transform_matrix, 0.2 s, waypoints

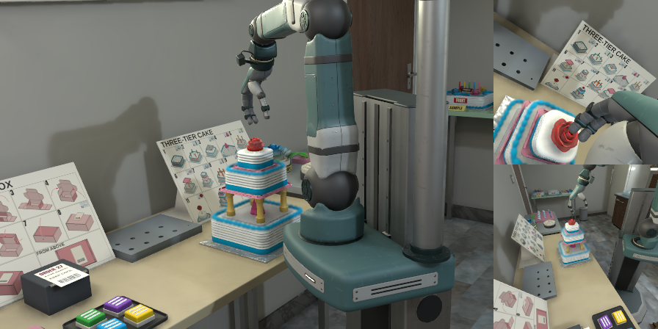R 71 -413 1139, -13 26 -96, 17 -94 -28, 65, tips 15 7 124, 24 87 126, 6 87 126. Base. Camera 574 1073 1413, -29 -92 -25, -95 31 -5
matrix: 0.977 0.172 -0.127 0.071 0.200 -0.943 0.265 -0.413 -0.074 -0.284 -0.956 1.139; gripper: 0.065; thumb: 0.015 0.007 0.124; index: 0.024 0.087 0.126; middle: 0.006 0.087 0.126
base: 0.000 0.000 0.000

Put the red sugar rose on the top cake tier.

matrix: 0.977 0.172 -0.126 0.070 0.201 -0.941 0.272 -0.408 -0.072 -0.291 -0.954 1.143; index: 0.024 0.086 0.126
